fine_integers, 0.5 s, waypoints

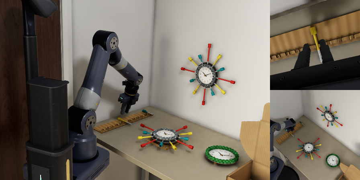R 500 -13 872, 11 29 -95, 93 -38 0, 25. Camera -1163 -767 1607, 88 37 -31, 40 -92 4
49976,-1287,87198,-24392,-16394,-3849,2500

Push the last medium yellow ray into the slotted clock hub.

50965,1122,86049,-24378,-16361,-3938,2500
